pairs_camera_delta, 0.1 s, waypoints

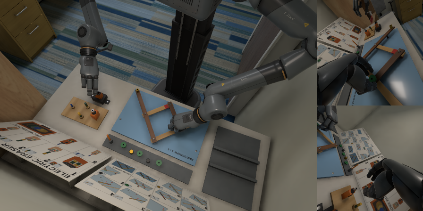R -278 -67 830, -20 80 56, 26 60 -76, 30, tips 17 23 123, 26 70 124, 6 70 124, -13 40 67. L 95 91 875, -1 46 89, 100 -7 5, 29, tips 17 -24 124, 26 -70 125, 6 -70 125, -13 -40 66. Base. Camera 1696, 3 -47 -88

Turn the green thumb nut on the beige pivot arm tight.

R: position x=+0 y=+0 z=+0 rotation rx=+0.0 ry=+0.0 rz=+0.0 grip=+1 thumb thumb_x=+0 thumb_y=+0 thumb_z=+0 index index_x=+0 index_y=+0 index_z=+0 middle middle_x=+0 middle_y=+0 middle_z=+0 ring ring_x=+0 ring_y=+0 ring_z=-1 | L: position x=+1 y=+0 z=+0 rotation rx=-0.1 ry=-6.5 rz=-11.9 grip=+1 thumb thumb_x=+0 thumb_y=+0 thumb_z=+0 index index_x=+0 index_y=+0 index_z=+0 middle middle_x=+0 middle_y=+0 middle_z=+0 ring ring_x=+0 ring_y=+0 ring_z=+0 | base forward=+0 left=+0 turn_left=+0.0
